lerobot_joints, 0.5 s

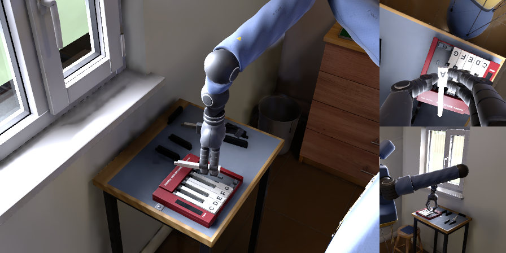R joints 109 24 -111 120 -70 10 65, 609 -21 81, -3 1 -100, -49 87 3, 18, tips 0 -21 176, 15 19 178, -15 19 178. Torso joints 595. Base. Camera -25 773 1098, 52 -56 -65, -72 -69 2
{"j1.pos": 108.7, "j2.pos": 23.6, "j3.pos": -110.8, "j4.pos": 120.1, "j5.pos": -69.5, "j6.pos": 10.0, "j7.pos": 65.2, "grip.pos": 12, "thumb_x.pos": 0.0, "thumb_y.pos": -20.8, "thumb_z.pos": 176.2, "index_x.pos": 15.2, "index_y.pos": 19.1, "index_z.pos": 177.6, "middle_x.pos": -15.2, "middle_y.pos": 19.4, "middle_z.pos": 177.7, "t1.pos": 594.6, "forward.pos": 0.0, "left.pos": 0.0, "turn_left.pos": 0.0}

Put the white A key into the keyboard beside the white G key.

{"j1.pos": 107.1, "j2.pos": 25.9, "j3.pos": -110.0, "j4.pos": 126.9, "j5.pos": -69.8, "j6.pos": 7.7, "j7.pos": 88.0, "grip.pos": 2, "thumb_x.pos": 0.0, "thumb_y.pos": -9.8, "thumb_z.pos": 172.2, "index_x.pos": 15.2, "index_y.pos": 11.5, "index_z.pos": 175.2, "middle_x.pos": -15.2, "middle_y.pos": 11.4, "middle_z.pos": 175.0, "t1.pos": 594.1, "forward.pos": 0.0, "left.pos": 0.0, "turn_left.pos": 0.0}
